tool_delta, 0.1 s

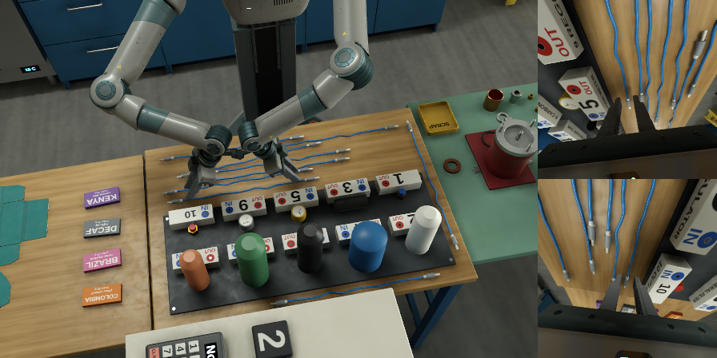R -325 1473 908, -46 89 -10, 21 0 -98, 28. L 9 1473 961, 47 88 7, -15 0 99, 28. Base. Camera 2326, -4 84 54, 100 5 0

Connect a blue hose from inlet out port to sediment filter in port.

R497500507500496501500 L497500507500497500500 B500500500
